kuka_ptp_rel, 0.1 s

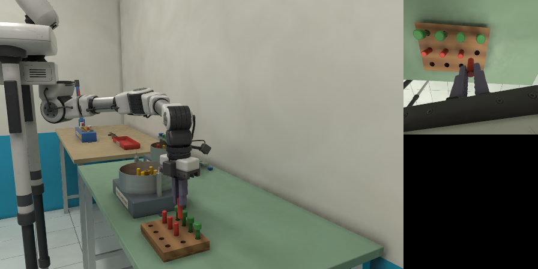R joints 31 97 99 61 81 85 64, 556 -580 962, 1 -2 -100, 42 -91 2, 13. Torso joints 688. Base. Camera 312 -1386 1290, 35 92 -17, 94 -35 1

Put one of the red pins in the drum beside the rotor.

PTP_REL {A1 -3.68, A2 1.56, A3 -1.04, A4 5.43, A5 -0.82, A6 0.44, A7 -1.77}
GRIP(0.0)
